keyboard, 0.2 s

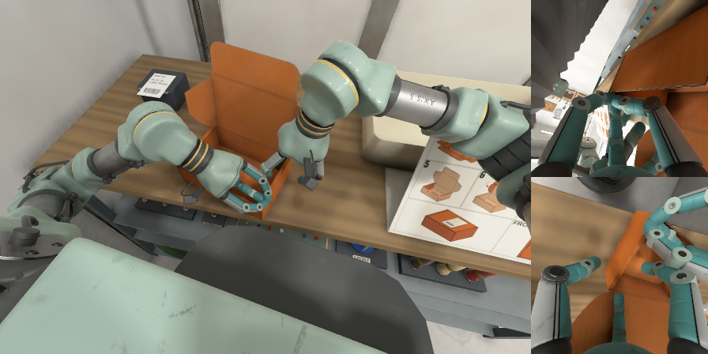R 46 415 305, -20 97 11, -85 -23 47, 70, tips 0 -39 147, 29 28 146, -43 24 146. L -9 442 247, 68 72 -11, -51 58 64, 2, tips 0 -4 139, 5 -11 144, -4 -11 146. Base. Head 19 55. Camera 1363, 0 82 57, 100 0 0

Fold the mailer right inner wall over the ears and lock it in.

R> d10 r9 s15 i1 q3 z8 index 2 -5 -1 middle 4 -2 0 L> x2 thumb 0 26 19 index 34 -19 33 middle -31 -18 32
